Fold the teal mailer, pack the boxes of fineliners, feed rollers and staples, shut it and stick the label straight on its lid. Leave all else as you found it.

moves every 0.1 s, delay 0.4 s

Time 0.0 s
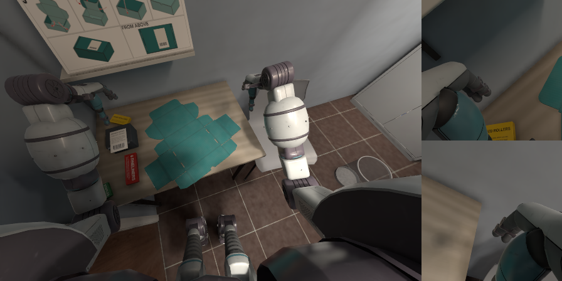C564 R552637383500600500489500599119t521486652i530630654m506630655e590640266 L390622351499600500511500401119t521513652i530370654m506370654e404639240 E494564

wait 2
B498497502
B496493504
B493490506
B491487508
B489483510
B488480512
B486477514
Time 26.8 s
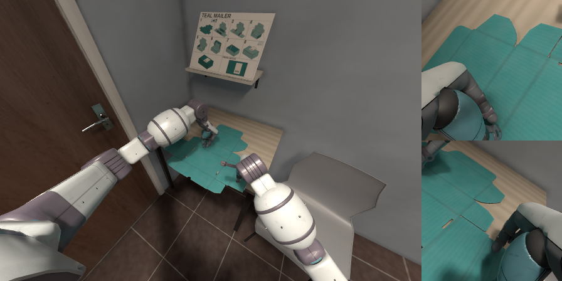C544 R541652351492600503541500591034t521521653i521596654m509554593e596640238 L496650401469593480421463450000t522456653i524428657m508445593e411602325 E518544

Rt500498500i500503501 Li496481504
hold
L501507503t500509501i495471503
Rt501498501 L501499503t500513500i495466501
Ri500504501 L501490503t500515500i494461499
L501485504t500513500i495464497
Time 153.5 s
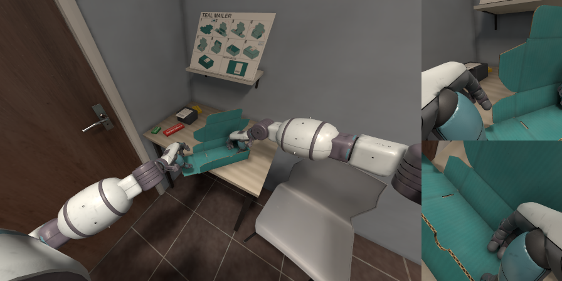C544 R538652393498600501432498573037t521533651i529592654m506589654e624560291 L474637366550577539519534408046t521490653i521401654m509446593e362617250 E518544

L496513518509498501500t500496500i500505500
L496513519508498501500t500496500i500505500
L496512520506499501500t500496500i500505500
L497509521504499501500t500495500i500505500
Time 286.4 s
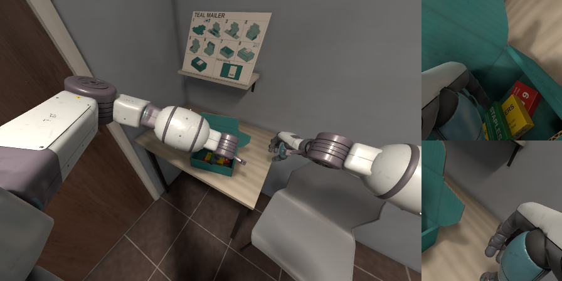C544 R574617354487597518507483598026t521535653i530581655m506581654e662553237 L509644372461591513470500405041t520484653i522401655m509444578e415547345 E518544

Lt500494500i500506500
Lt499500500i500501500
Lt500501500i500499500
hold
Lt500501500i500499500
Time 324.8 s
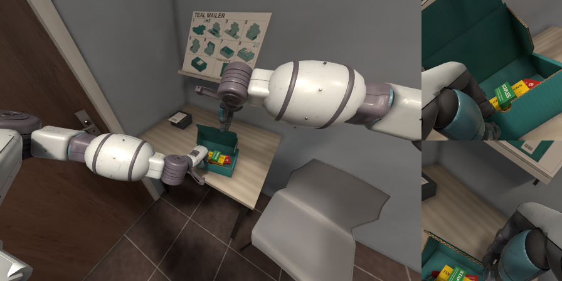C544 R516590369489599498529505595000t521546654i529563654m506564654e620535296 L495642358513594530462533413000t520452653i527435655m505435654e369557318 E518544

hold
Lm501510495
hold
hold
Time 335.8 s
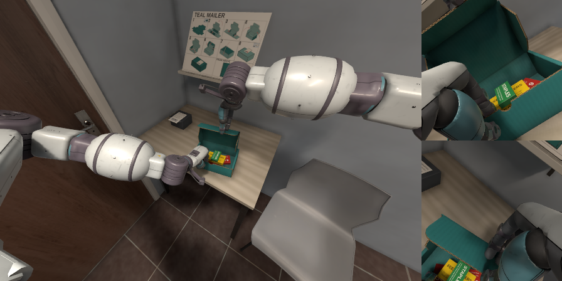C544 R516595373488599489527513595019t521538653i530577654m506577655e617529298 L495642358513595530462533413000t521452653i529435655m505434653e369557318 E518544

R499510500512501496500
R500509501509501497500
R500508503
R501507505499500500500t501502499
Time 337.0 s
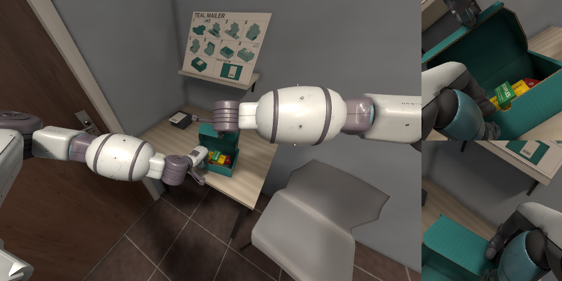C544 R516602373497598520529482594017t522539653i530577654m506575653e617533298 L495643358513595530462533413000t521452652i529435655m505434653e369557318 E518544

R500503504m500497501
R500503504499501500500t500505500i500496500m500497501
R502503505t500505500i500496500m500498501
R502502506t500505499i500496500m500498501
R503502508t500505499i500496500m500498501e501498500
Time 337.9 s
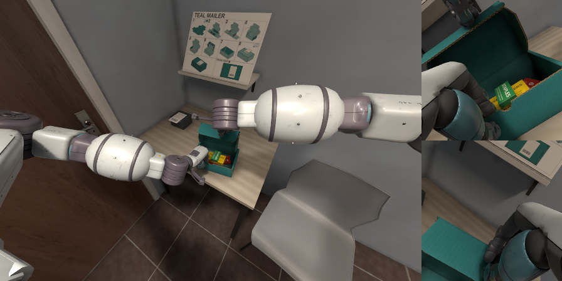C544 R516602375497598520531482594001t522547653i530570654m506568653e616533298 L495643358513595530462533413000t521452652i529435655m505434653e369557318 E518544

R499506498518502494500t500510497i500494498m500499500e493510505
R499507497519502494500e491512506
R499508498519502494500t502520492i499486494m500495498e487512508
R499507498519502494500t504531486i499478490m500491496
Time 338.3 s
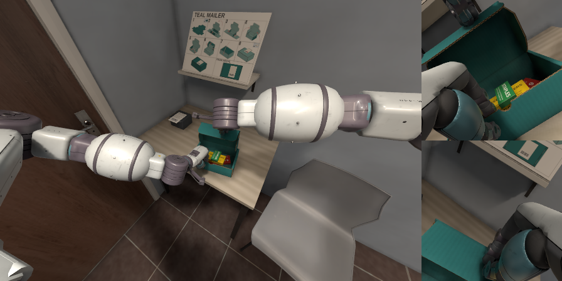C544 R516601376498597523531478593000t522549654i530566655m506564653e616532299 L495642358513595530462533413000t521452652i529435655m505434653e369557318 E518544

R499506500512502495500t504530486i499479490
R501504501505501497500i500479490m501493496
Rt505524490i502482492m501495497
R502503502t505525489i502481492
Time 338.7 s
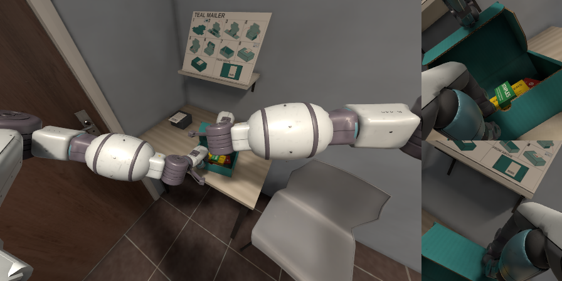C544 R516603375506588548530453583000t521553653i530565655m506563653e613536301 L495642358513595530462533413000t521452652i529435655m505434653e369557318 E518544

Rt505527488i501480491m500494497
Rt504520491i501485494m500496498
Rt503513494i503489496m500499499
Rt502506497i504494498m500501501
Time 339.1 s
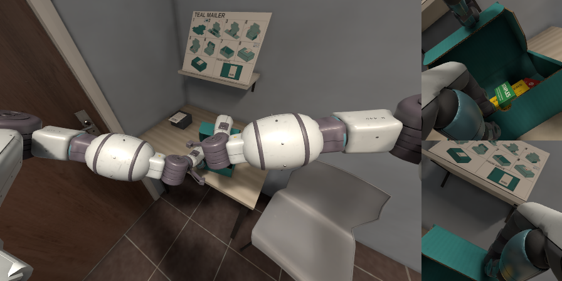C544 R516603375510581557529442577000t520554652i527566655m506561653e610538302 L495642358513595530462533413000t521452652i529435655m505434653e369557318 E518544

Rt501501498i501497499m500502501
Rt500498500i500500499m499503502
Rt500489501i501509501m500511502
Rt500476501i501521502m499517501
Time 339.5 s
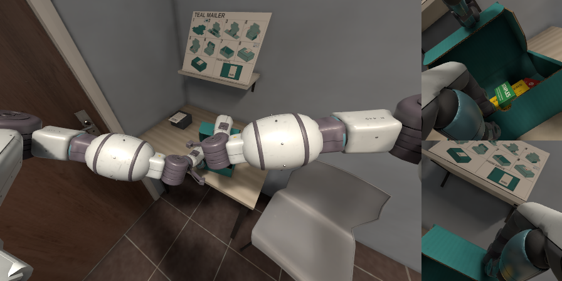C544 R516603375510581557529443577000t520554652i530566655m505562653e610538302 L495642358513595530462533413000t521452652i529435655m505434653e369557318 E518544

Rt500471502i500522501m500525501
R501503502t501473501i499519500m501519500
Rt501481501i499510499m500512500
Rt502488500m501505499
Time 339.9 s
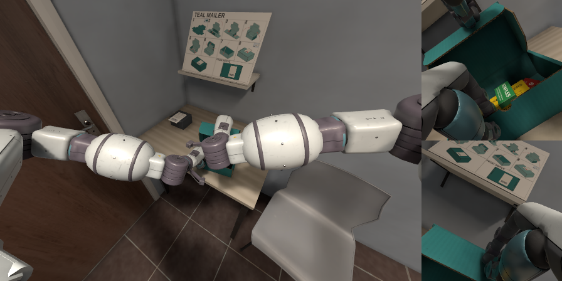C544 R516603375510581557529442577000t520552651i531568655m505566655e610538302 L495642358513595530462533413000t521452652i529435655m505434653e369557318 E518544

hold
Rt502497500i499500500
Rt502500500
Rt502502500
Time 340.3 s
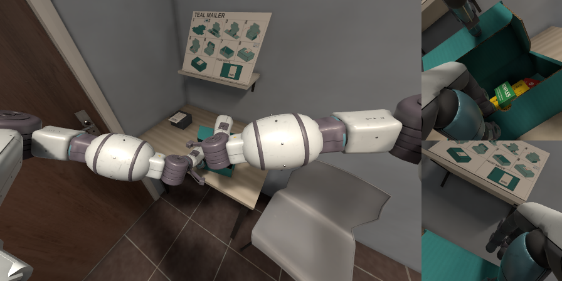C544 R516603375510581557529443577051t520520653i531593655m505591655e610538302 L495642358513595530462533413000t521452652i529435655m505434653e369557318 E518544

Rt502504501i500499499
R501501503500500500500t502505501 Lt505472488m501511494
R501501504t502505501
R501501505500499501500t502504501
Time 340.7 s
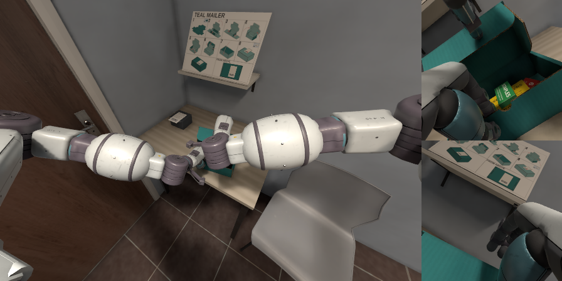C544 R516603375510582557529443577055t521517652i530593655m506592654e610538302 L495642358513595530462533413000t521452652i529435655m505434653e369557318 E518544

R501501505
R502501505500499500500
R501501504t501500500
R501501504
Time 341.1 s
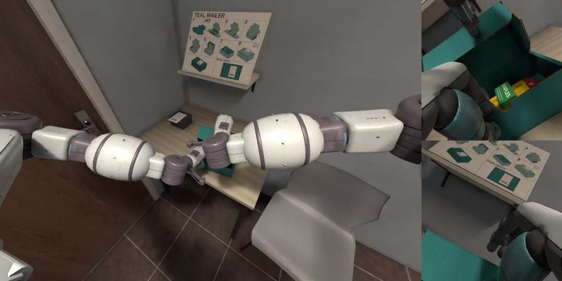C544 R516603376510582557529443577048t522524653i530592654m506592654e611538302 L495642358513595530462533413000t521452653i529435655m505435653e369557318 E518544

R501500504500499500500t500499500
R501500505
R501500505499499501500
R501501505498499501500t500498500e502496499
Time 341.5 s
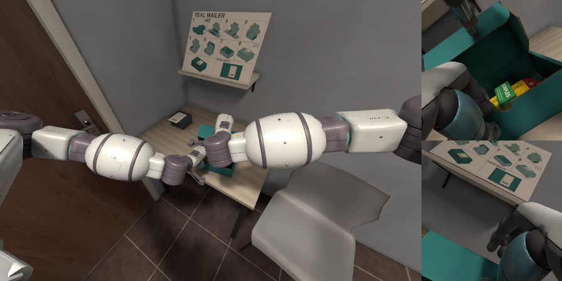C544 R516602376508582557528443577046t522526654i530592654m506592654e612538301 L495642358513595530462533413000t521452653i529435655m505435653e369557318 E518544

R501501505497499501500t500498500e504495498
R502501505496499501500e503495498
R502500505494499502500e505495497
R502501506493498502500e504494497
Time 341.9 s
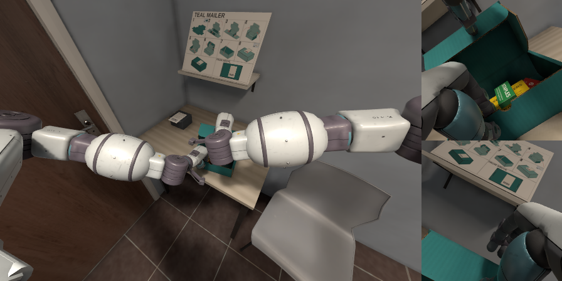C544 R516602378507582556527444578046t522525654i530592654m506592654e612538301 L495642358513595530462533413000t521452653i529435655m505435653e369557318 E518544

R501501506492498502500
R501501507491498503500
R501503507487498504500t499499499
R501504507485497504500e506492496
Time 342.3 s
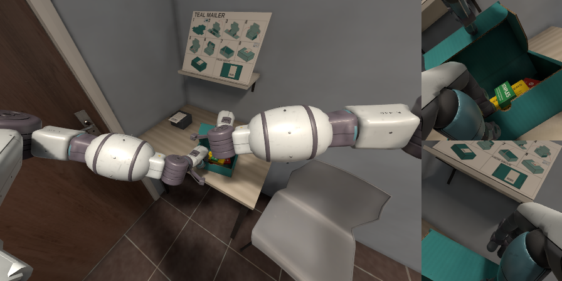C544 R517602379504587549526451583048t522524654i530592654m506592654e614534300 L495642358513595530462533413000t521452652i529435655m505435653e369557318 E518544

R501505506484497504500e504491497
R501505504484498504500e500492499
R500505503484498504500t500501500e499495500
R500506503484498504500e498496501
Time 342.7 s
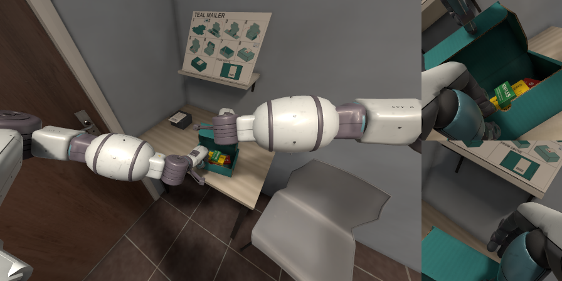C544 R517603381499593537526465590048t521523653i530592654m506592654e616533299 L495642358513595530462533413000t521452653i529435655m505435653e369557318 E518544

R500507503483498504500t500501501
R500506503484499504500t500502501
R500507503484499504500
R500508501486498504500
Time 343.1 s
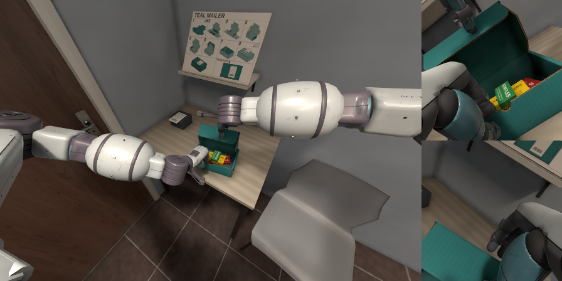C544 R516605381493599514524488596049t521523653i530592654m506592654e616530298 L495643358513595530462533413000t521452652i529435655m505435653e369557318 E518544

R498509497e497502502
R497509493
R497506495500500500500t499502500
hold
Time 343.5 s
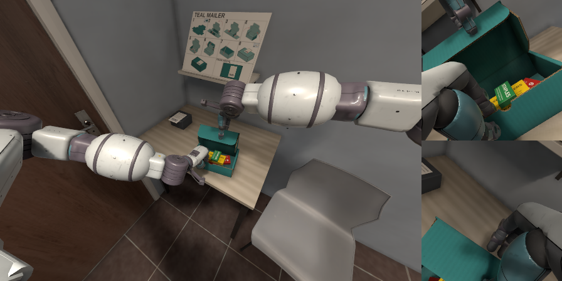C544 R516607381487599489522514597048t522524654i530592654m506592654e614531299 L495643358513595530462533413000t521452653i529435655m505435653e369557318 E518544

R500502501
hold
Rt500503499 L500501501
hold
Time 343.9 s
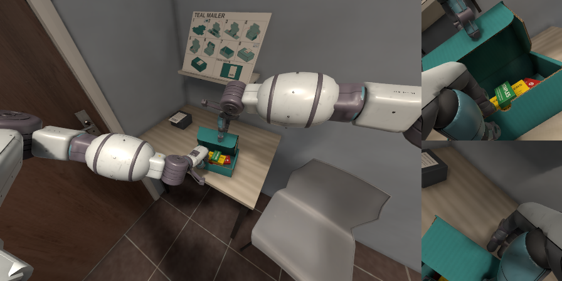C544 R515610378486598486521517596048t521523654i530592654m506592654e614531300 L495643358513594530462533413000t521452652i529435655m505435653e369557318 E518544

hold
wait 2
Lt503484494i500512495m501506497
Rt500502500 Lt500499500i500501500m500501500
Lt500501500i500499500m500499500
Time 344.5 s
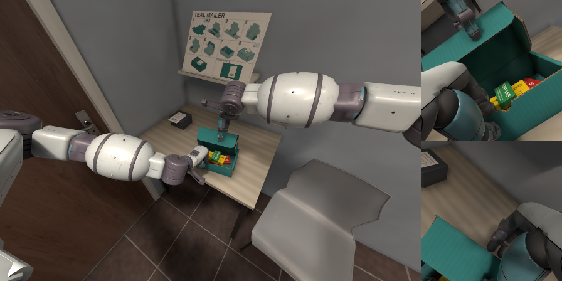C544 R515610378486598486521517596048t521524653i530592654m506592654e614531299 L495643358513595530462532413000t521452653i529435655m505435653e369557318 E518544

hold
Lt500500499i500500499m500499499
Lt500501500i500499500
Lt500504500i500496500m500496500
Lt500509500i500486500m500491500
Lt501509500i500491499m501491501
Lt501505500
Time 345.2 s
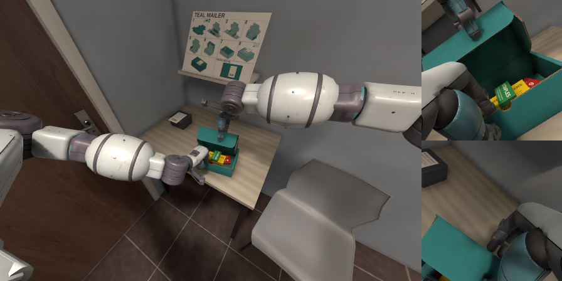C544 R515610378486598486521517596047t521524653i530592654m506592654e614531299 L495643358513595530462533413001t521454653i529432655m505433654e369557318 E518544

Lt500500501i501500500m501498501
Rt500502501 L500500500i501501500
Lt500498500
L500501500
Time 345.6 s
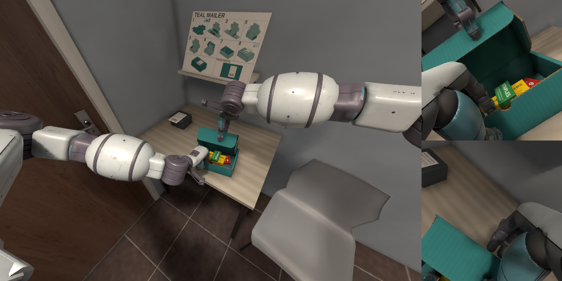C544 R515610378486598486521517596047t521524653i530592654m506592654e614531299 L495643358513594530462533413017t521461653i529422655m505425653e369557318 E518544

hold
L500500500
Rt501502499 L498493499501501499500
L495480496504504498500
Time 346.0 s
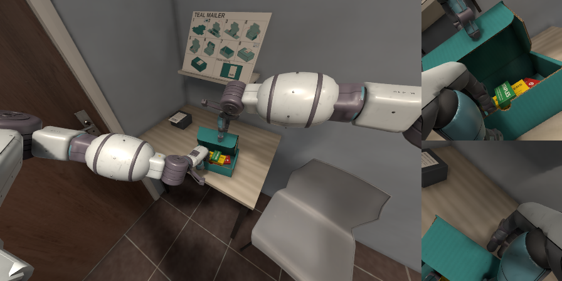C544 R515610378486598486521517596048t521524654i530592654m506592654e614531299 L495643358513594530462533413018t521462653i530423655m506423654e369557318 E518544

L484473492507504499500
L469475485507502500500e467485469
L460483485504499502500
Rt500502500 L462490492500498503500
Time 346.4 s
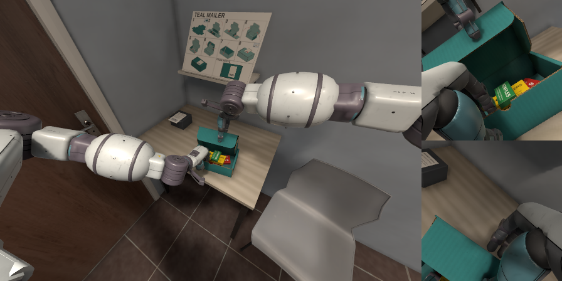C544 R515610378486598486521517596048t521524654i530592654m506592654e614531299 L495642358514594530462533414017t521461653i530423655m506423654e368557317 E518544

L467495499497499504500
L470497503495499504500
L467496509493500505500
L460496521488502507500
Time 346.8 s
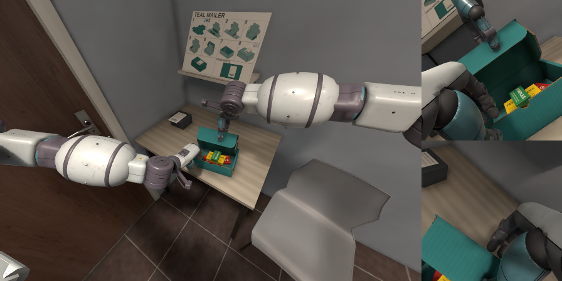C544 R515610378486598486521517596047t522524653i530592654m506592654e614531299 L484632354515591538460540418017t521461653i530423655m506423654e356552306 E518544

L462496525488503507500
L478496517492502503500
hold
hold
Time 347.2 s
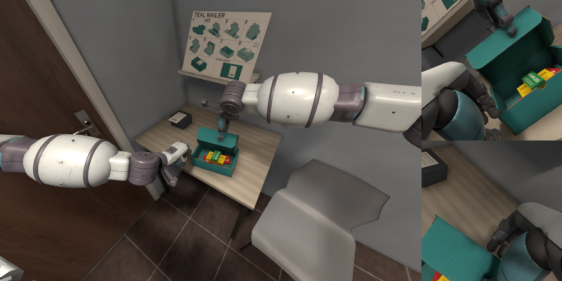C544 R515610378486598486521517596048t521524653i530592654m506592654e614531299 L471630354509594532458533415017t521461653i530423655m506423654e347547294 E518544

hold
hold
Rt500501500 L488501519494503504500i500501500m500501500e503493505
L478501538488506507500t500496500i500505500m500505500
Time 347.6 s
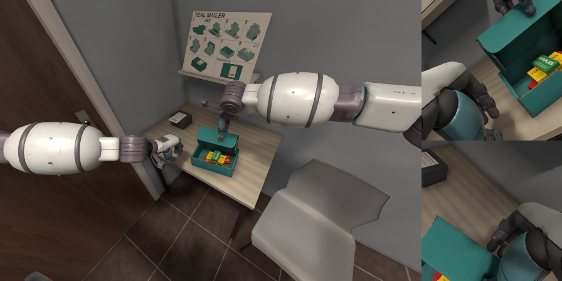C544 R515610378486598486521517596047t521524653i530592654m506592654e615531299 L460629360504598521454520413017t521461653i530423655m506423654e343543288 E518544

L485499545488507506500
L498502537491506504500
L506502533494506503500t500498499i500503499
L508503532495506502500t501490497i499507497m500503498
